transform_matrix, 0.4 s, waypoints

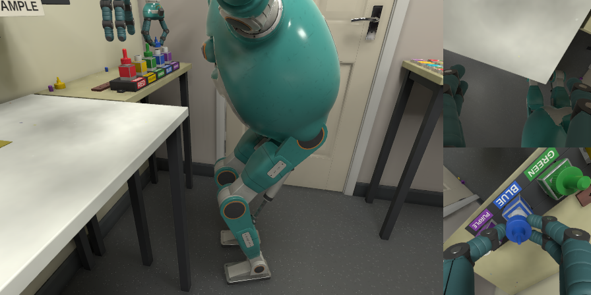R 366 -349 931, 0 -1 -100, 84 55 -1, 24, tips 0 -21 145, 12 20 146, -12 21 146. L 358 240 1015, 0 0 -100, 0 -100 0, 126, tips 0 75 145, 12 -74 147, -12 -74 147. Base. Camera 210 879 1056, -9 -88 -46, -100 10 1
right matrix: -0.548 0.836 -0.005 0.366 0.836 0.548 -0.012 -0.349 -0.007 -0.010 -1.000 0.931; gripper: 0.024; thumb: 0.000 -0.021 0.145; index: 0.012 0.020 0.146; middle: -0.012 0.021 0.146
left matrix: 1.000 0.002 0.000 0.358 0.002 -1.000 -0.001 0.240 0.000 0.001 -1.000 1.015; gripper: 0.126; thumb: 0.000 0.075 0.145; index: 0.012 -0.074 0.147; middle: -0.012 -0.074 0.147
base: 0.000 0.000 0.000

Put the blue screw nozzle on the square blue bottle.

right matrix: -0.587 0.810 -0.005 0.365 0.810 0.587 -0.009 -0.347 -0.005 -0.009 -1.000 0.926; gripper: 0.010; thumb: 0.000 -0.007 0.140; index: 0.012 0.009 0.143; middle: -0.012 0.011 0.143
left matrix: 1.000 0.002 0.000 0.358 0.002 -1.000 0.000 0.240 0.000 0.000 -1.000 1.015
